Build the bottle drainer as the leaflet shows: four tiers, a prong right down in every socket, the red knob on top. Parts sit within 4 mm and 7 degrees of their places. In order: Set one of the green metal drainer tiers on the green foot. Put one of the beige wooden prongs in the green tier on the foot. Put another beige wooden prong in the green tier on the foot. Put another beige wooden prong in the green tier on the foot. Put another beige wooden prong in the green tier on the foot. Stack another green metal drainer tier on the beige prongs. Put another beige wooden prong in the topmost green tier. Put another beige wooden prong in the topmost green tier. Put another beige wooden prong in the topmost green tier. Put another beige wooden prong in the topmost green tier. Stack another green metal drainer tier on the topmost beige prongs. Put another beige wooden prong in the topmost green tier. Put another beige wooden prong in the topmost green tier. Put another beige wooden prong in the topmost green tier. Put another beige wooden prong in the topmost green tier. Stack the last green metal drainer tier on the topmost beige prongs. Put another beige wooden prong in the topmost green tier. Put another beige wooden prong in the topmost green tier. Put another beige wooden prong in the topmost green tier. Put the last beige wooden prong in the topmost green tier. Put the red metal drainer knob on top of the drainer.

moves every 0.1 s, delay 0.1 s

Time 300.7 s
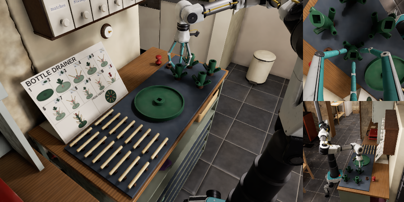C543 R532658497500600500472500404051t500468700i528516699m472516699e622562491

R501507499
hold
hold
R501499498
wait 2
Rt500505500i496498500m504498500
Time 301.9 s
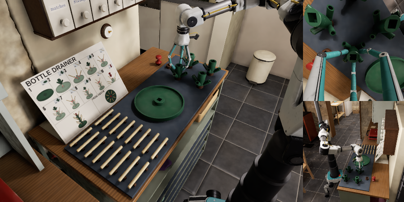C543 R533661497500600500472500404039t500474700i522513699m477513699e621563491

Rt500499499i501500500m499500500
Rt500509497i491495497m509494497
Rt500518496i482490494m519489494
Rt500523493i474485490m527485490
hold
Rt500517495i479486492m522486492
Rt500514497i483488494m518488494
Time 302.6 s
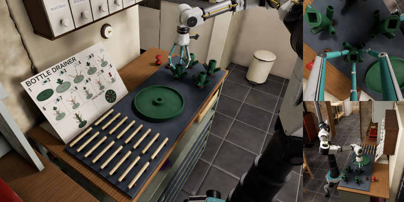C543 R533661497500600500472500404034t500477698i520512699m479513699e621563491

hold
Ri483489494m518489494
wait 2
R501494498
R501488498
R501479499
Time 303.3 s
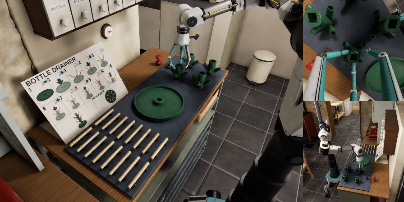C543 R533660497500600500472500404035t500476699i520512699m479513699e621563491

R500471498t500517495i480487493m521488492
R497464492t500519494i478486491m524486491
R492462484t500521494i475484490m526484490
R483468470
R476476458t500520494
